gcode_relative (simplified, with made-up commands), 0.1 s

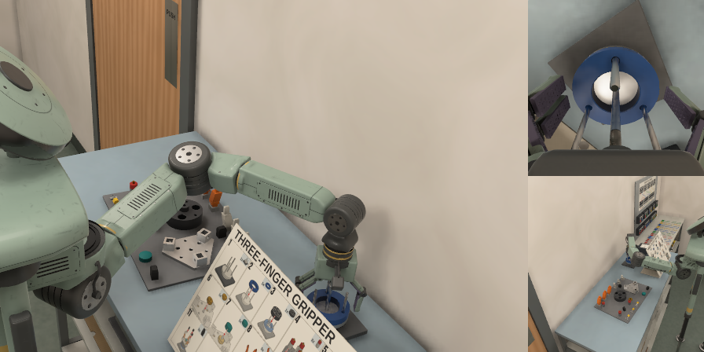R 734 -175 53, -1 0 -100, 81 -58 0, 116. Base. Camera -15 -936 1014, 49 70 -52, 84 -53 9

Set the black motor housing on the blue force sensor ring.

G91 G1 X0.1 Y0.0 Z6.0
